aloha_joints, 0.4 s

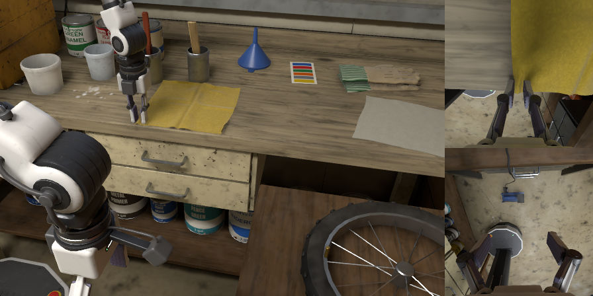R joints 125 0 68 0 -57 0, 679 -248 119, 0 0 -100, 0 -100 0, 96. L joints 135 22 115 -42 -23 114, 483 349 17, 0 0 -100, 100 0 0, 16. Torso joints 658. Camera 910 -545 619, -17 79 -59, 98 21 0
[2.356, 0.378, 2.012, -0.732, -0.398, 1.992, 0.17, 2.185, -0.001, 1.179, -0.002, -1.003, 0.002, 1.00, 0.658]

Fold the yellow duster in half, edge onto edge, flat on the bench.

[2.349, 0.375, 1.998, -0.711, -0.402, 1.970, 0.08, 2.184, -0.001, 1.177, -0.002, -1.005, 0.003, 1.00, 0.658]
